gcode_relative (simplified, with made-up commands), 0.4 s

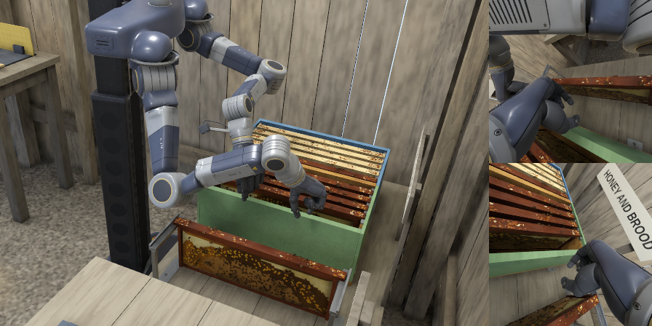R 519 -323 233, 3 -4 -100, 80 60 0, 11, tips 16 28 124, 16 65 125, 6 43 74, -10 40 66, -21 39 60. L 345 -281 235, 4 -3 -100, -44 89 -4, 13, tips 15 -26 124, 15 -65 125, 6 -43 74, -10 -40 66, -21 -39 60. Base. Camera 477 -1337 983, -11 85 -52, 99 16 6

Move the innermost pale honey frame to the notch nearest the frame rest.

T1 G91 G1 X20.9 Y88.2 Z0.9 A-1.0 B-1.5 C9.3 S11.5
T1 M100 (thumb) -1.0 -7.3 2.4
T1 M100 (index) -1.1 8.2 2.4
T1 M100 (middle) 0.2 0.2 -0.1
T1 M100 (ring) 0.1 0.0 1.7
T1 M100 (little) 0.7 0.3 1.0
T2 G91 G1 X20.4 Y88.9 Z0.1 A0.9 B-2.4 C-9.0 S11.5
T2 M100 (thumb) 0.1 1.7 1.4
T2 M100 (index) -0.9 -6.1 1.7
T2 M100 (ring) -0.2 0.0 1.0
T2 M100 (little) -0.3 -0.2 0.9
